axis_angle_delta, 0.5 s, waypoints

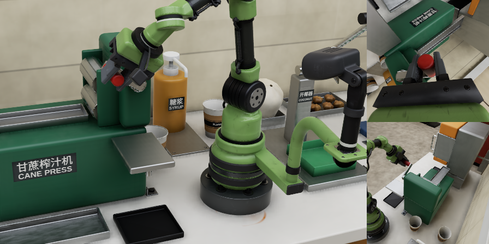R 312 16 1215, 51 -41 -76, 83 0 55, 26. Camera 620 1112 1662, -35 -83 -43, -93 37 4

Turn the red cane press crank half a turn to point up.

position: -6.9 0.1 4.0; rotation: -0.36 0.76 -0.54 0.7; gripper: 2.0
